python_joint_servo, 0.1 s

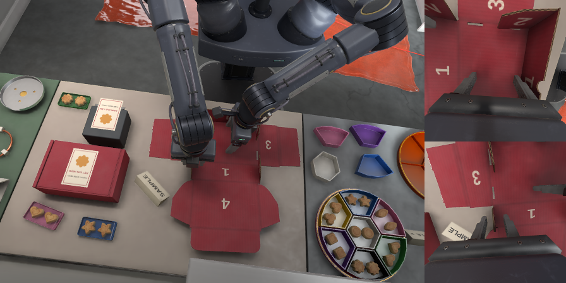R joints 10 51 12 72 -33 63 18, 572 -246 58, -4 0 -100, 6 100 -1, 37. L joints -15 70 29 78 -47 50 -31, 474 -130 16, -1 -21 -98, -100 6 0, 84. Torso joints 384. Base. Camera 860 -251 811, -42 7 -90, 2 100 7
right.servo_j([0.174, 0.890, 0.203, 1.264, -0.579, 1.105, 0.322])
right.gripper.move(0.037)
left.servo_j([-0.253, 1.216, 0.512, 1.368, -0.817, 0.877, -0.539])
left.gripper.move(0.084)
torso.move(0.384)
base.move(0.000, 0.000, 0.000)

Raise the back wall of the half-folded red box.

right.servo_j([0.175, 0.894, 0.203, 1.256, -0.578, 1.108, 0.318])
left.servo_j([-0.249, 1.247, 0.497, 1.364, -0.830, 0.848, -0.537])
torso.move(0.383)
